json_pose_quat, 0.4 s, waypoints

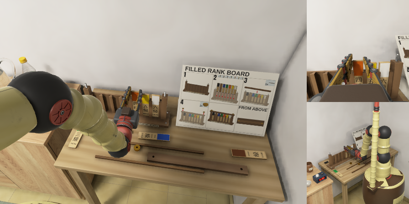R 682 -130 962, 100 0 1, 0 -100 0, 37. Base. Camera 21 -311 1605, 69 10 -72, 15 -99 0
{"arm": {"position": [0.682, -0.130, 0.962], "rotation": [0.001, 0.705, 0.002, 0.709], "gripper": 0.037}, "base": [0.000, 0.000, 0.000]}

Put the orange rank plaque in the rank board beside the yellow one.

{"arm": {"position": [0.682, -0.130, 0.960], "rotation": [0.004, 0.707, 0.002, 0.707], "gripper": 0.052}}
